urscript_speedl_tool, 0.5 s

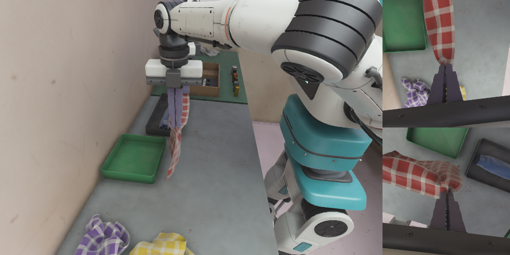R -5 336 697, 2 100 0, -8 1 100, 3. L -28 336 491, 3 100 -1, 100 -3 -3, 3. Base. Camera 624, 2 58 81, 100 -4 0

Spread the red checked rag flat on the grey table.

speedl(in_tool([-0.015, -0.003, 0.088, -0.01, 0.02, 0.00]), a=5) # right
rq_move(245) # right
speedl(in_tool([-0.004, 0.015, 0.089, 0.03, 0.01, 0.00]), a=5) # left
rq_move(243) # left
set_base([0.000, 0.000, 0.000])
